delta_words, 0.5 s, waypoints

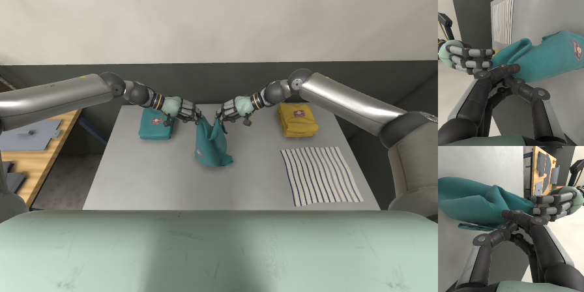R 10 518 429, -82 58 -1, -58 -82 1, 0, tips 0 2 141, 23 -7 141, 0 16 149, -23 -7 141. L -91 518 429, 82 57 1, -57 82 -1, 0, tips 0 -2 140, 23 6 141, 0 -16 149, -23 4 141. Base. Head 0 60. Camera 1649, 0 87 49, 100 0 0

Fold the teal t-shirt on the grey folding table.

R left 1 down 2 tipaway 0t500514491i500500500m500477491r500500500 L left 1 down 2 open 1t500489493i500500500m500522491r500500500 B500500500 E500499
